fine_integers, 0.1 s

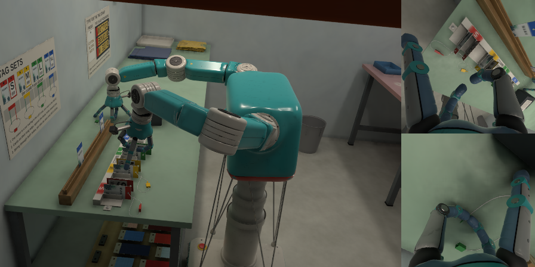R 649 -273 -1, -2 -1 -100, -1 100 -1, 0, tips 0 -6 110, 91 0 113, 0 7 110, -94 0 110. L 436 301 186, 20 -17 -96, 98 -2 21, 13, tips 0 13 111, 96 0 109, 0 -13 111, -96 0 109. Base. Camera 227 1302 788, 0 -89 -46, -100 -5 8
64854,-27341,-117,94,-31263,196,0,0,-604,11042,9148,0,11259,0,657,11049,-9366,0,11044,43637,30105,18635,20653,19974,335,1276,0,1334,11108,9595,0,10885,0,-1282,11133,-9583,0,10886,0,0,0

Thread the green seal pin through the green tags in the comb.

64841,-27304,17,95,-31244,195,0,0,-365,10898,8748,0,11559,0,184,10758,-8917,0,11397,43659,30095,18630,20654,19976,335,1263,0,1352,11137,9583,0,10837,0,-1265,11151,-9595,0,10850,16,0,0
